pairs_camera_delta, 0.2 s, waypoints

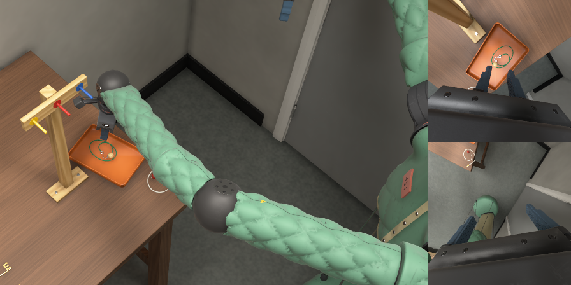R 168 -346 1627, -9 52 85, 7 -85 53, 110. L -311 -36 1960, -23 53 81, 9 -82 56, 34. Camera 1807, 9 -52 -85

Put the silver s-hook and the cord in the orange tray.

R: position x=-1 y=+0 z=+0 | L: position x=+4 y=-8 z=-13 rotation rx=-0.1 ry=+0.8 rz=+0.4
